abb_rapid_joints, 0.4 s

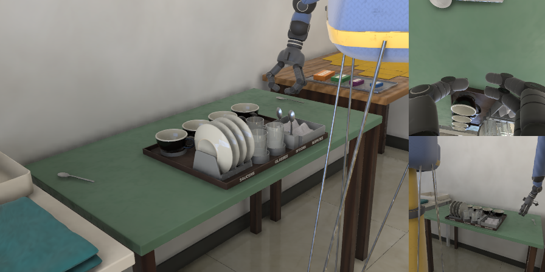R joints 24 93 -83 82 -21 30 -71, 362 -852 78, 20 34 -92, -93 37 -7, 30, tips 0 -27 158, 15 25 160, -15 26 161. Torso joints 918. Base. Camera 144 954 618, 27 -89 -37, -96 -27 -5
MoveAbsJ [24.3,93.0,-83.0,81.7,-20.5,30.2,-70.8], vmax, fine, tool0;
g_MoveTo 30.0;
Set_thumb [0.0,-26.9,158.3];
Set_index [15.2,25.4,160.1];
Set_middle [-15.2,25.8,160.5];
Set_torso [918.1];
Set_base [0.0,0.0,0.0];

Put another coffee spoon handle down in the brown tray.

MoveAbsJ [25.7,89.7,-77.4,76.9,-34.6,18.4,-113.6], vmax, fine, tool0;
g_MoveTo 30.5;
Set_index [15.2,26.0,160.1];
Set_middle [-15.2,26.5,160.5];
